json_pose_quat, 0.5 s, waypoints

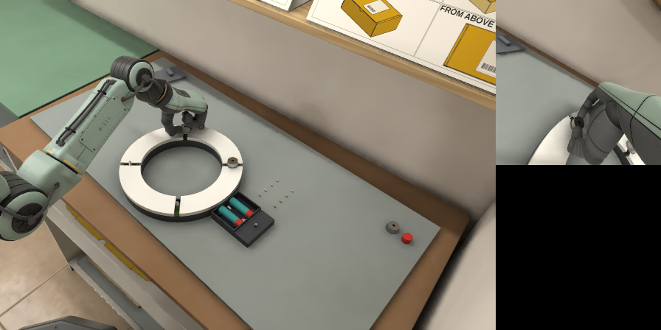R 661 89 810, 1 1 -100, 98 -21 1, 9, tips 22 36 129, 24 74 131, 8 53 76, -13 51 68. Base. Camera 168 -549 1510, 53 45 -72, 68 -73 5
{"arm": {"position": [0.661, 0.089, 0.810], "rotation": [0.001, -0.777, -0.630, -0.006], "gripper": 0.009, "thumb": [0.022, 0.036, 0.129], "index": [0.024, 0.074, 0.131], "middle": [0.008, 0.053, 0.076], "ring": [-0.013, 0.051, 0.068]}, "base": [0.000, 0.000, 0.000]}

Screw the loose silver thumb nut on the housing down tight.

{"arm": {"position": [0.658, 0.090, 0.808], "rotation": [0.001, -0.943, -0.334, 0.001], "gripper": 0.000, "thumb": [0.023, 0.043, 0.125], "index": [0.026, 0.063, 0.126]}}
